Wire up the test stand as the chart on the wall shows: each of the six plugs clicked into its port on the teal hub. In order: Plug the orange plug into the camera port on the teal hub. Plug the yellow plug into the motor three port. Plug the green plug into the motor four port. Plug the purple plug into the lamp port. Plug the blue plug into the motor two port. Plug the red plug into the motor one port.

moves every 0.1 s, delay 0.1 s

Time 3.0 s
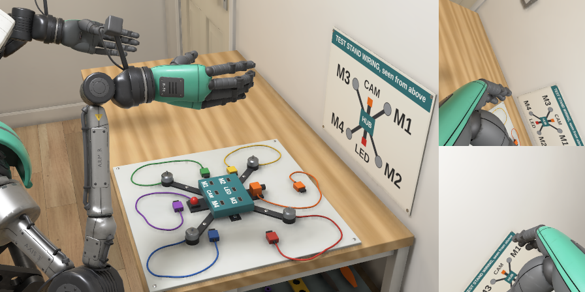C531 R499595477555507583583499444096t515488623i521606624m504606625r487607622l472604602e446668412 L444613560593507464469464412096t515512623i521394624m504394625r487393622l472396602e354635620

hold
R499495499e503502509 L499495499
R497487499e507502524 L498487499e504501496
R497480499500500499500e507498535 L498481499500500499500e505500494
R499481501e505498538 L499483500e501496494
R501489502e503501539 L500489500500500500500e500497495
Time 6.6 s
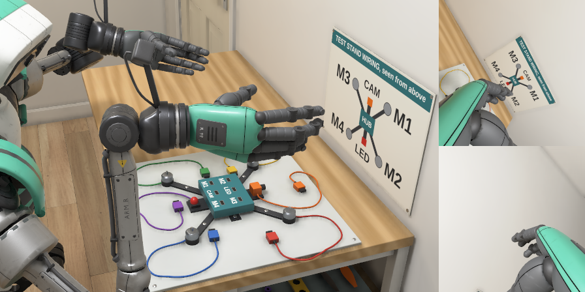C531 R520587422572506569569499428096t515488623i522605624m504606625r487578620l473589608e462669391 L484605514583507445451464421096t515512623i521394624m504394625r487393622l472396602e411634590

Rr502476453l504462454
Rr501495474l501490464
Rl500500488
Rl501500498
Rr500500499l501500498 Lm500503500
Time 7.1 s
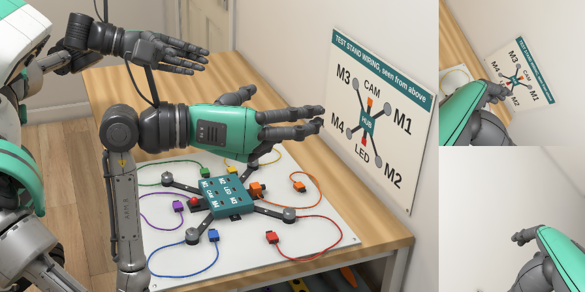C531 R520587422572506569569499428096t515488623i523606624m506606625r490540567l479538563e462669391 L484605514583507445451464421096t515512623i521394624m504394625r487393622l472396602e411634590

Rl500501497 Li498500500m500520498r500513502l500503502
Li496500500m500547483r501546492l502524507
Rl500501499 Li495500500m502556459r502561468l506556494
Lm502539454r502550450l507561465
Li498500500m502515467r501520456l504538454
Lr501504475l501510464
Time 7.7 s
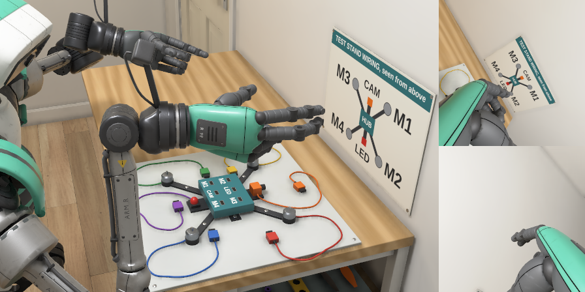C531 R520587422572506569569499428096t515488623i523606624m506606625r490540566l478539560e462669391 L484605514583507445451464421071t515512623i516396624m506455582r490459583l478460585e411634590

Ll500499488
Rt500501500i501497501m500499500 Lt500499500i500501500r501500496l501499495
R500502502498498501500t500506501i501490501m500493500 L503504501503501502500t500494501i500507501
R501505504494494502500t500512501i500485501m500488500 L509510501506503504500t500488501i500511501r500500499
R502508506491491503500t500514501i500488500m500488500 L515516502510505506500t500485501i500514501
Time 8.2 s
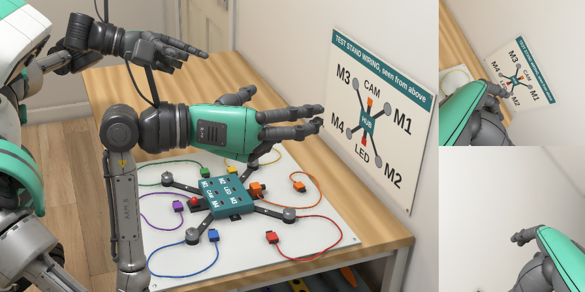C531 R520588422570509571571498430094t515491624i524598626m506602625r490540566l478539560e462669390 L485607514582511444451465420065t515508624i516400625m506456575r490459566l479461560e410634590

R503511509489489504500t500511501i500489500m500488500 L519521503513507507500t500487500i500514500
R503513511487487504500t500508500i500489500m500488500 L521524504514508508500t500488500i500513500
R503514512487487504500t500509500i500488500m500488500 L523526503514508509500t500486500i500513500
R503514512487487505500t500510500i500489500m500488500 L524527503515507509500t500486500i500512500
R503514512486487505500t500510500i500489500m500488500 L524527503515507509500t500489500i500512500
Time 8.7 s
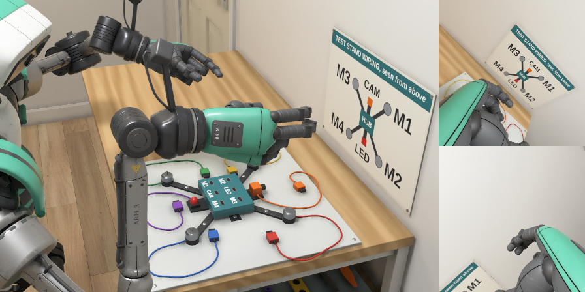C531 R521596428552530580585490449057t515509625i524579626m506583625r490540566l478539560e462667387 L496620516571537440444477420033t515487624i516421625m506456575r490460566l479461560e411636590

R503514512486487505500t500510500i500495500m500489500 L524527503515507509500t500491500i500504500
R503513513487487504500t500509500i500496500m500495500 L524528502515508509500t500499500i500504500
R503514513487486504500t500501500i500497500 L523528502515508509500t500498500i499502500
R503514513487486505500t501514497i499490498m500492498r500501498l501500498 L523527502515507509500i500502500
R503514513487487505500t500503500i500499500m500499500r500501500l501500500 L524527502515507509500t501485497i501515497m500500498r500500498l500500498
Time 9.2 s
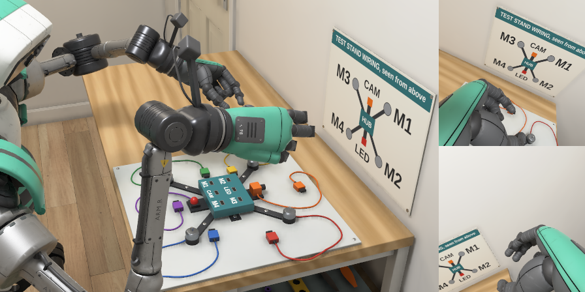C531 R522604435527555579596488475036t515520625i524570626m506571625r490540566l478539560e464662385 L509637517553564445435489424020t515478624i515430625m506456575r490460566l479461560e417635585

R503514513487487504500t501511498i500496499m500495499r500500499l500500499 L524528502515507509500t500498500i500501500m500501500r500500501l500500499
R503514514486487504500t499497501i501505501m500503501r500500501l500500501 L524528502515507509500r500500501
R503514514486487504500 L524527502515507508500m500500501r500500501l500500501
R503514514487487505500e506483498 L524527502515508508500
R503514514487487505500i500501500e505481496 L524528502515508509500
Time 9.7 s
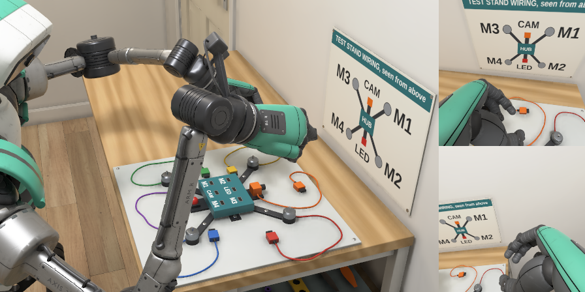C531 R523613443503575566600494502029t515525624i524569625m506569625r490540566l479539559e468654385 L521653518533585460426497433016t515475624i515432625m506457574r490460566l479461559e427634577

R503514514487487504500t500499500e507483501 L524528501515507509500
R503515514487487504500e507482502 L524528501515507508500
R503515515487487504500e507482504 L525528501515507508500
R502514515487487504500e507481505 L525527501515507508500
R502515515487487504500e508482509 L525528500515507508500
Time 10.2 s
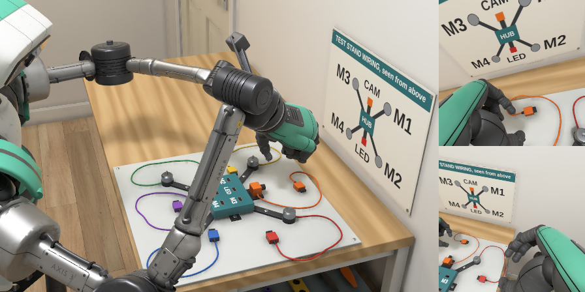C531 R524622450481588543596507527031t515524624i524570625m506570625r490540566l479539560e471643387 L534669520513598483417501444016t515475624i515431625m506456575r490460566l478461560e438633562

R502515515487488504500e509482511 L525528500515507508500
R502515515487487504500e508480511 L523526501515507508500
R502516514486487504500e508481513 L521523501514507507500
R502515515487487504500e508482516 L517517500512506506500
R502516516487487504500e508482518 L512512499510505505500
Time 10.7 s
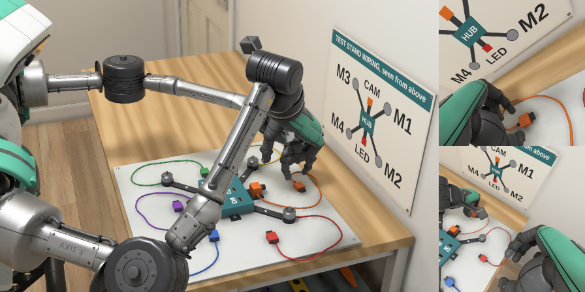C531 R525631457466593513585524546031t515524624i524570625m506570625r490540566l479539560e476633394 L546684521496600508410500457016t515475624i515431625m506456575r490460566l478461560e447634537

R501515515487487504500e507481519 L507506499506503502500
R501515515487488504500e506483521
R501515516487488504500e506483524
R501516516486487504500e505482526 L500500501500500500500
R501515514487487504500e504485527
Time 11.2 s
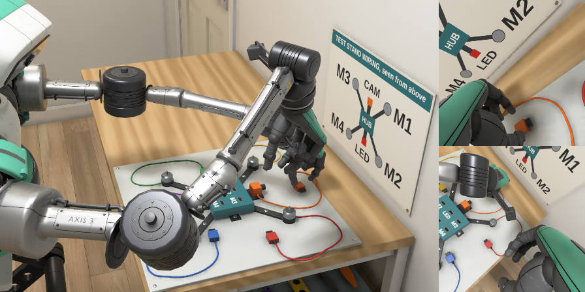C531 R526640464459589481569544557031t515524624i524570625m506570625r490540566l479539560e480623406 L548686521493599516408500460016t515475624i515431625m506456575r490460566l478461560e448635530

R501513512488488504500e502488527
R501511510490490503500e501490524
R500507507492492502500e501492520
R500504504495495501500
hold
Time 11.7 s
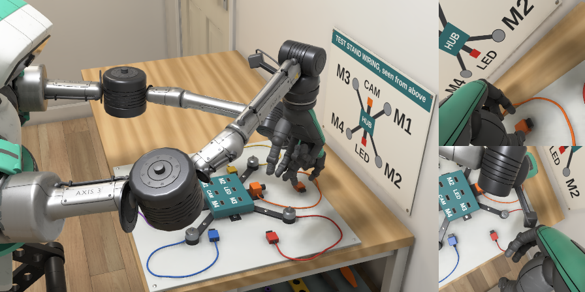C531 R526646469459580456554560559031t515524624i524570625m506570625r490540566l479539560e480619418 L549686521493599516408500460016t515475624i515431625m506456575r490460566l478461560e448635530

L500499499
hold
hold
hold
L498500499501499500500
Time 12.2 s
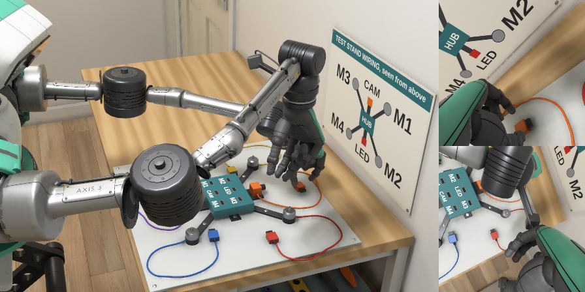C531 R527646469460580456554560559031t515524624i524570625m506570625r490540566l479539560e480619418 L549686521493599516408500460016t515475624i515431625m506456575r490460566l478461560e448635530

L496502497503499501500
L496504497503499501500
L496505498
L498506499
L499507500
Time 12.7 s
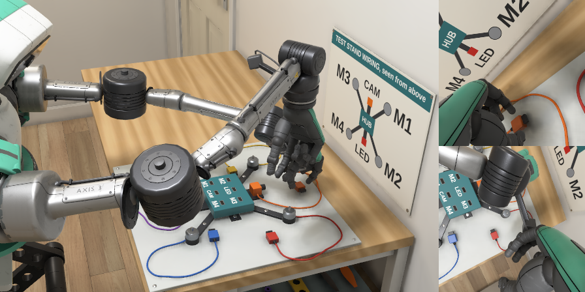C531 R527646469460580456554560559031t515524624i524570625m506570625r490540566l479539560e480619418 L547689520492598519409500459016t515475624i515431625m506456575r490460566l478461560e448636530

L499507499
L500505500
L500502500
hold
hold
L500502501t501497500i500502500
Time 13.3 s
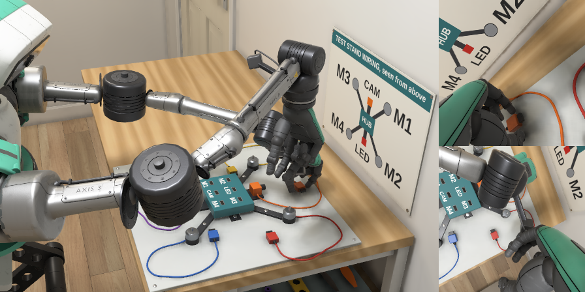C531 R527646469460580456554560559031t515524624i524570625m506570625r490540566l479539560e480619418 L547690520492598519409500459016t515475624i515431625m506456575r490460566l478461560e448637529

L500502502t501495500i500504500
Li500505500
Lt501495500i500505500
Lt500495500i500505500
L501502501t500495500i500505500
L501500501t500494500i500505500
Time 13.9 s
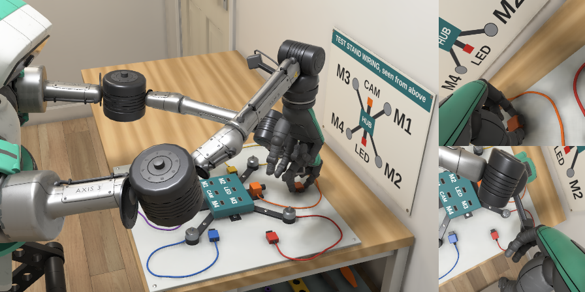C531 R526646469460580456554560559031t515524624i524570625m506570625r490540566l479539560e480619418 L547690520492598519409500459010t514472625i516438626m506456574r490460566l478461560e448637529

L500497502501500500500t501494498i500505498m500500499
L498490504504503500500t502486496i502512496m500500497r500500497l501499498
L495482505507507499500t502481493i503518492
L490478505509511498500t502488496i502511496m500500497r500500497l501500497
L485478504511513498500t501491497i501509497m500500497r500500497l500500497
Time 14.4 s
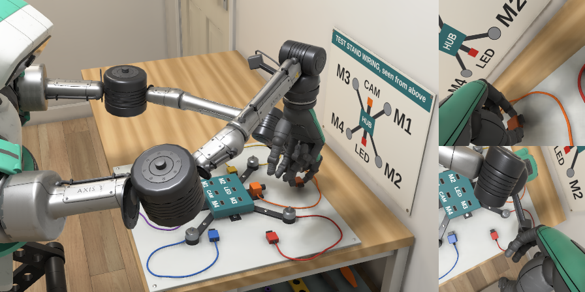C531 R527646469460580456554560559031t515524624i524570625m506570625r490540566l479539560e480619418 L546685522494596527406504466007t515470624i515439625m506456572r490460564l479460558e447633539

L481481501512514499500t501490497i501510497m500500497r500500497
L479483498512514499500t501487497i502512496m500500497r500500497l500500498
L477485495512514499500t501485496i502514495m500500497r500500497l501499498
L475488493512514499500t502483495i503516494m500500497l501499498
L475490492512514499500t502481494i503518493m500500497r500499497l500499498
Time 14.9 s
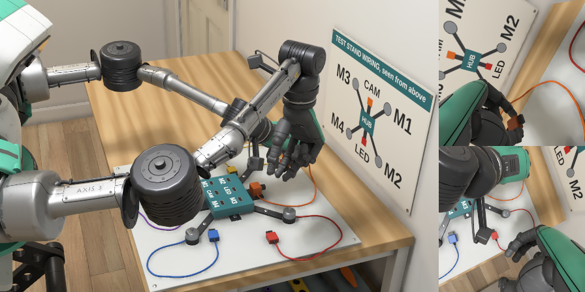C531 R527646469459580456554560559031t515524624i524570625m506570625r490540566l479539560e480619418 L535675523508588548401513493007t515470624i515439625m507456567r490460559l479460554e442626555

L475490491513514499500t502479493i503520492m500500497l500500498
L474491491513514499500m500500497l500500498
R499500501 L474491491512514499500m500499498r499499499l500499499
R496502511 L475490491512513499500l500499499
R492504522 L476489491512513499500
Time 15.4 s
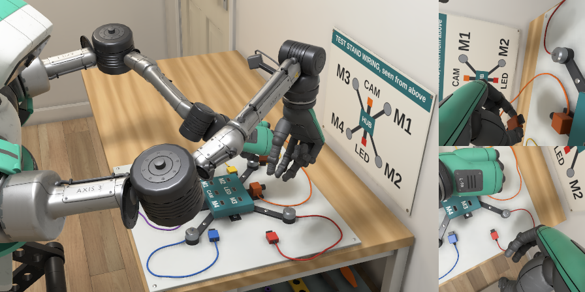C531 R526646470459580456554560559031t515524624i524570625m506570625r490540566l479539560e480619419 L522669519526573563404514523007t515470624i515439625m507455563r490459557l478459551e437620563

R489507534 L476488492512514499500i504520492m500500499r500498499e491491511
R486508542 L475489492513514499500
R484509548 L475489492512514498500t502482494i503518493
R483510549 L476489492512514498500t502488497i501512496
R484509545 L478490493512513499500t501491498i500510497
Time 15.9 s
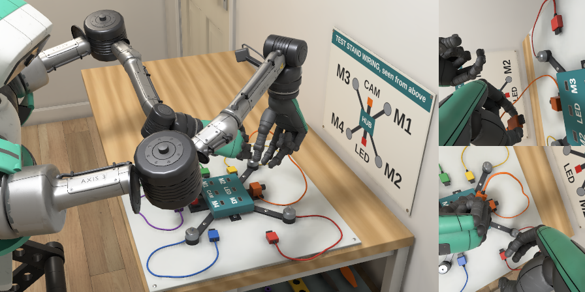C531 R520650491459580456553560559031t515524624i524570625m506570625r490540566l479539560e479620436 L509662514546556569414509551007t514470624i516439625m507455562r490457556l478458551e432614569

R486508539500500499500 L480492494511512499500t501492498i501509498e491483504
R490506530 L485495495509510499500t501491498e492479501
R493504520 L490496497507508499500e493483500
R497502510 L495498498504504500500e497493500
hold
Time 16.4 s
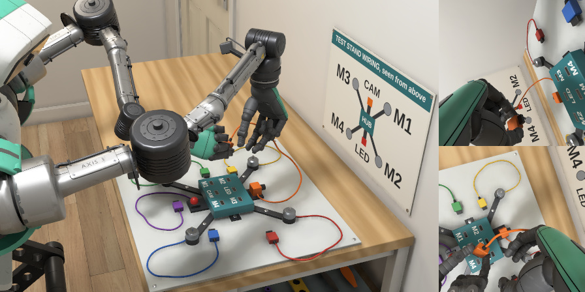C531 R514654508459580455554560559031t515524624i524570625m506570625r490540566l479539560e475620449 L502659512561543567426501567008t515470624i515439626m507455562r490457556l478458551e428606570

L500500500
hold
hold
R493501506500500501500t500501500i500499500m500499500
R486503512500500502500t501506499i499497499m500497499r500500499l500500499
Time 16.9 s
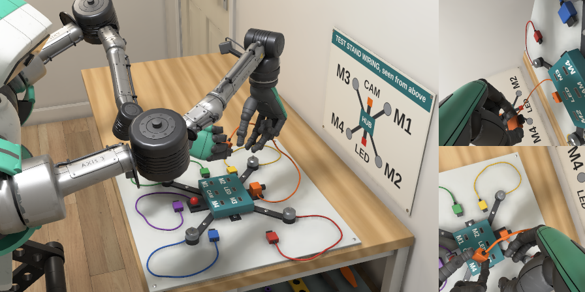C531 R514654509459580456554560559031t515524624i524570625m506570625r490540566l479539560e475620449 L501659512561543567426500567008t515470624i515439626m507455562r490457556l478458551e428606570

R483504515500500503500t500502500i500498500m500498500r500499500l501500500e496498507
R482504515500500504500t500505499i500498499m500498499r500500499e496495508
R482504513500500504500t501511497i499494499m500495498r500500498l500500498e496496505
R484505510501500504500t500501500i499500500m500499500r500500501l499500500e499498503
R489506504501500503500t500505499i500498500m500497500r500500499l500500499
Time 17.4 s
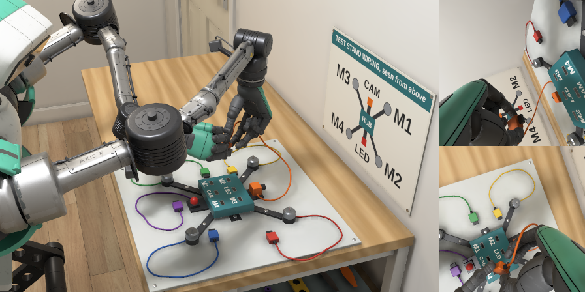C531 R504657516454577455549564559017t516533623i523564624m506565624r490540565l479539558e473619452 L501659512560543567426500567008t515470624i515439626m507455562r490457556l478458551e428606570

R493507499500500503500t501511497i500495499m500494499r500500497l500501498
R496504498t500496501i501501501m500501501r500500501l501500501
Rt500492502r500500502 Lt499490497i502511496
Rt500490502r500500502l500500502 Lt497487496i502512495
Rt500492502r500500501l500500501 Lt498489497i502510496
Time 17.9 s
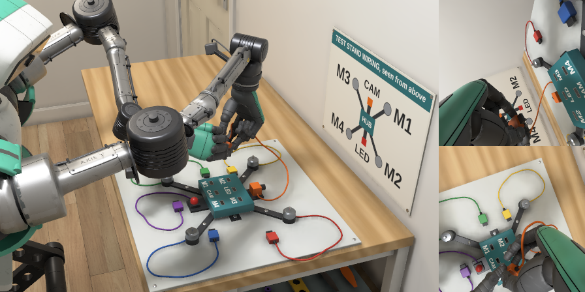C531 R502659517452575456547565559021t515529624i524565625m506565625r490540566l479539559e474620451 L501659512560543567426500567008t516471624i516440625m507455562r490457556l478458551e428606570

Lt498490497i501508497
hold
Rt500501500
R502499499499499499500t500503499 Lt500491498
R504499497498498499500t501504499i500501500
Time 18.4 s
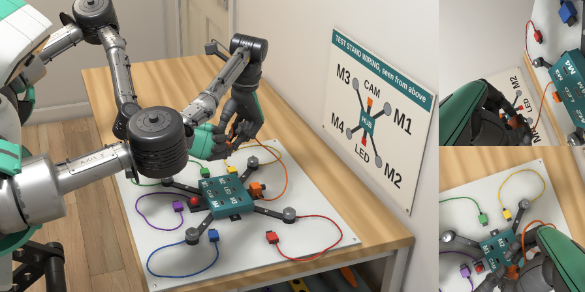C531 R502659517452575455547565559027t515524625i524566626m506566625r490540566l479539560e474620452 L501659512560543567426500567008t515470624i515439625m507455562r490457556l478458551e428606570

R504499496498498499500e498492503
R504499496498498499500
R503498497
Ri500499500
hold
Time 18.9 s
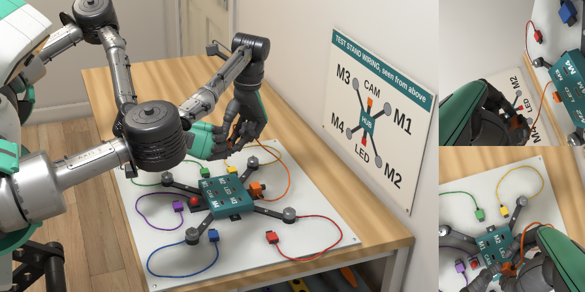C531 R504658515454575452546566559024t515527624i524567626m506566625r490540566l479539560e473618453 L501659512560543567426500567008t515470624i515439625m507455562r490457556l478458551e428606570

hold
R500500499t500505500i500495500m500495500
R501500498i500494500
Ri500494500m500495500
Rt500504500i500494500m500495500
Rt500504500i500494500m500495500
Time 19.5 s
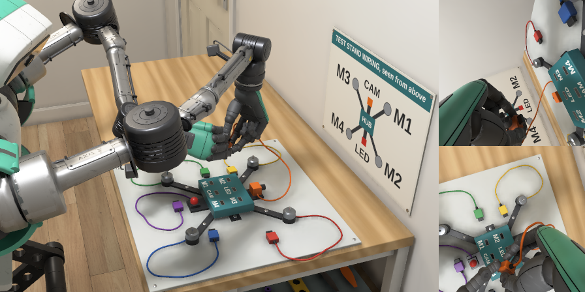C531 R504658514454575452547566559014t515532624i524560626m506561625r490540566l479539560e473618452 L501659512560543567426500567008t515470624i515439625m507455562r490457556l478458551e428606570

Rt500499500i500494500m500495500
Ri500499499
Rt500507498i499495498m500497498r500500499l500500499
Rt500513497i498493497m500495497r500500497l500500497
Rt501516496i498491498m500494497l501500497
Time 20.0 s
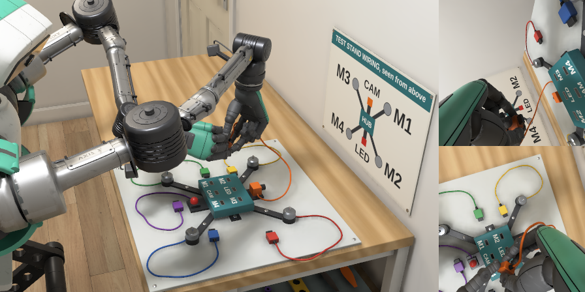C531 R504659514454575452547566559010t515532624i524557626m506557625r490540566l479539559e473618452 L501659512560543567426500567008t514470624i515439625m507455562r490457556l478458551e428606570

Ri498492497r500500497
Rt501513496i499493497m500495497
Rt500505498i499500499m500501499r500500501l500500501
R500499500t500497500i500507500m500507500r500500502l500500502
Rt500494500i500509500m500509500
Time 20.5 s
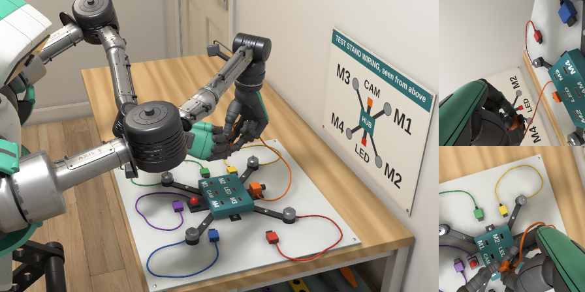C531 R504658514454575452547566559010t515533624i524558626m507558625r490540563l479539557e473618452 L501659512560543567426500567008t514470624i515439625m507455562r490457556l478458551e428606570

Rt500493500i500509499m500508500r500500502l500500502
Rt500496500i500505500m500504500
hold
hold
R499499500
R499499499501501501500
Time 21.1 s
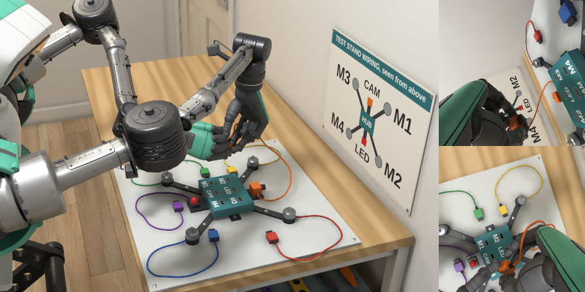C531 R504658514454575452547566559025t515527624i524567626m507567625r490540566l479539560e473618452 L501659512560543567426500567008t514470624i515439625m507455562r490457556l478458551e428606570

R499499499501503502500
R499499499501503502500i500499500
R499499500501502502500
R500499500
hold
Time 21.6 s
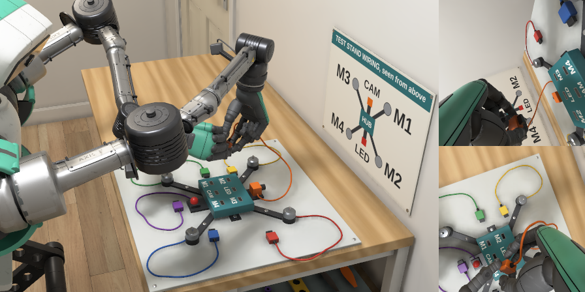C531 R504658514450574455547567558025t515527624i524566626m507567625r490540566l479539560e473618451 L501659512560543567426500567008t514470624i515439625m507455562r490457556l478458551e428606570

hold
R500500500t500505500i500494500m500495500
R500501500
Rt500505500i500494500m500495500
Rt500504500i500494500m500495500
R500499500t500504500i500494500m500495500
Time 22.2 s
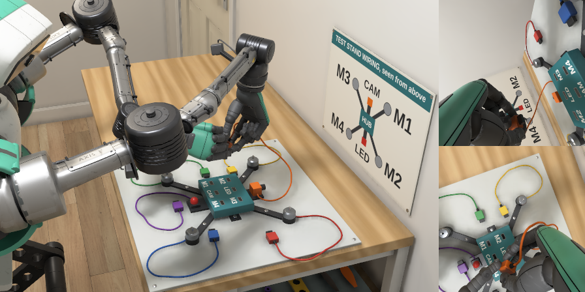C531 R504658514450574455547567558014t515532624i524560626m507561625r490540566l479539560e473618452 L501659512560543567426500567008t514470624i515439625m507455562r490457556l478458551e428606570

Rt500504500i500497499m500495500
Rt500501500i499497499m500499500
Rt500507498i499494498m499497499
Rt501512496i498491497m499495497r500500498l500500497
Rt501515495i498490497m499493497r500500497l501500497
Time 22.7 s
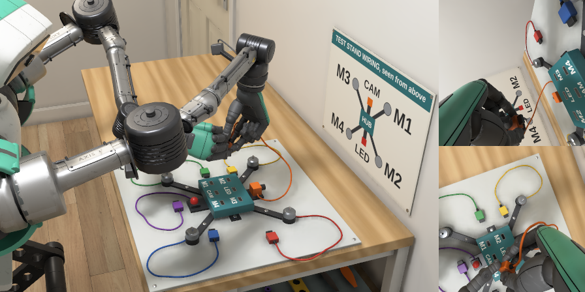C531 R504658514450574455547567558010t515533625i524558626m506558626r490540566l479539559e473618452 L501659512560543567426500567008t514470624i515439625m507455562r490457556l478458551e428606570

Rt501517494i498489496m500492496 Lt500493498i501507498
Rt502520493i497487496m500491496r500500497l501501497 Lt500498500i500502500
Rr500500497 Lt500501500i500499500
Rt502520492l500500498 Lt500501500i500499500
Rt502521492i497487495m499490495r500500497l500500498 Lt500502500i500499500
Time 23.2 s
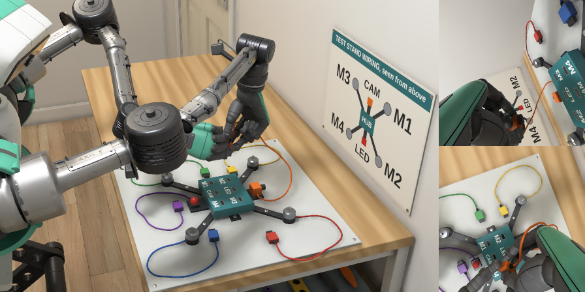C531 R504658514450574455547567558008t515534624i524557626m507558625r491540561l479540555e473618452 L501659512560543567426500567010t514471624i515437625m507455562r490457556l478458551e428606570

Lt500503500i500498500
Lt500504500i500496500
Rr500501498l500501498
L499499499t501502500m500501504r500502504l500500502
Lt501500500i500498500m500501506r500501503l500501503
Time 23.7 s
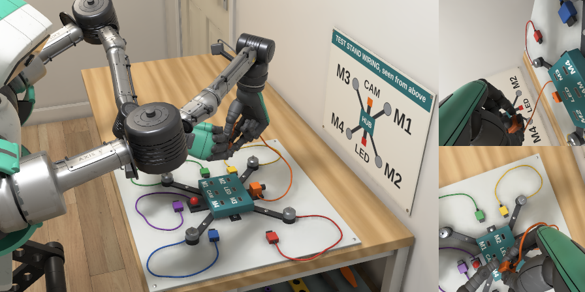C531 R504658514450574455547567558008t514534624i524556626m507558625r491540558l479541552e473618452 L501659512560543567426500567016t514475624i515433625m507455562r490457556l478458551e428606570

Rr499501499l500501499 Lm500500506r500502507l501502506
L498498497m500500504
L494496494r500500504l500500503
Rr500502499 L488491488m500500502r500500502l500500502
L484486483m500500502r500500502l500500502
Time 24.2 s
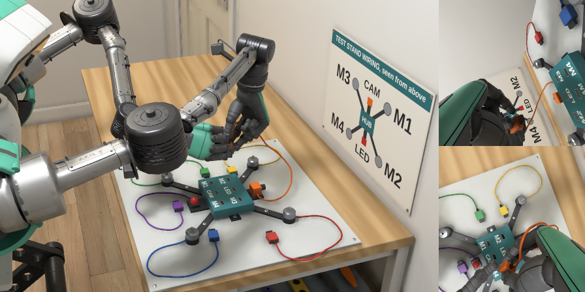C531 R504658514450574455547567558008t514534624i524556626m507558625r490541557l478542551e473618452 L500658510560543567426500567016t514475624i515431625m507456569r490459563l479460557e428606570

L486477491497496500500
L490470505494492501500m499500502
L489471520491489502500m499500502r500501501l500501501
L486477531490486502500m500500502
L486484537489485502500m500500502
